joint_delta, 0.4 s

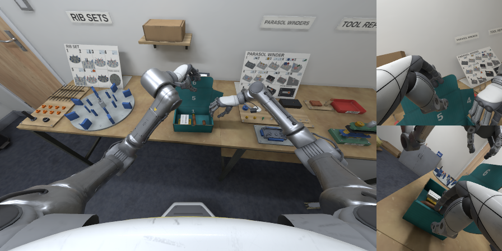R joints 36 42 -25 93 99 -71 -54, 632 -162 83, 2 35 -94, 6 94 35, 28, tips 15 28 134, 25 73 135, 7 73 135, -11 74 131. L joints 37 13 -30 121 14 -72 48, 647 -37 280, 32 -54 -78, -86 19 -48, 37, tips 14 -24 134, 25 -77 136, 6 -77 135, -11 -77 131. Torso joints 694. Base. Head 0 52. Camera 131 -1 621, 62 0 -79, 0 -100 0

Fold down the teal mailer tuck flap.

R497496498493497502492501t499500500i500500500m500500500r500501500 L541496527436538545488494t500494499i500504500m500503499r500503500 B500500500
